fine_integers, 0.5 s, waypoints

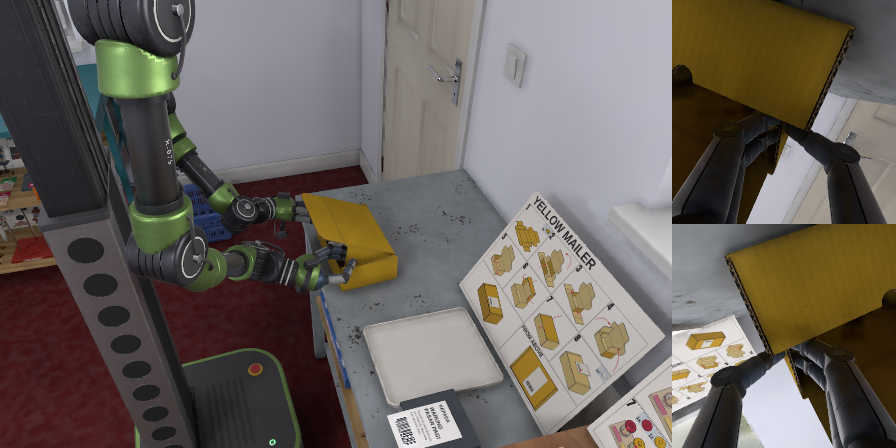R 413 -90 89, 95 25 -17, -20 94 28, 0, tips 0 -6 143, 12 6 146, -12 10 146. L 414 108 91, 95 -25 -16, 20 94 -28, 0, tips 0 8 144, 12 -6 146, -12 -6 146. Base. Camera 121 -993 977, 21 74 -63, 95 -30 -3
41265,-8989,8885,266,17567,3943,0,0,-581,14347,1151,618,14565,-1152,1030,14639,41359,10750,9126,-219,17459,-3992,0,0,806,14361,1151,-580,14562,-1151,-649,14579,0,0,0

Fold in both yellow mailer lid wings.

37407,-9534,11768,249,17536,3947,989,0,-1532,14348,1151,1491,14543,-1151,1842,14605,37446,11485,11837,-221,17516,-3988,1029,0,1735,14400,1152,-1472,14601,-1152,-1585,14586,2,4,0
